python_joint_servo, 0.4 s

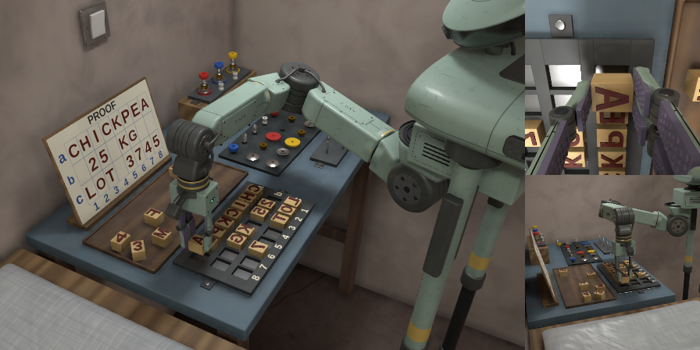R joints 6 103 -82 107 -75 94 -3, 534 356 66, 0 -1 -100, 97 26 0, 35. Torso joints 573. Base. Camera -145 913 852, 54 -61 -58, -74 -68 2
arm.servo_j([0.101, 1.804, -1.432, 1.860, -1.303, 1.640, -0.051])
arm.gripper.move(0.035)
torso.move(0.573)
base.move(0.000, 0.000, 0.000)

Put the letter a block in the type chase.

arm.servo_j([0.100, 1.777, -1.448, 1.875, -1.334, 1.627, -0.043])
arm.gripper.move(0.029)
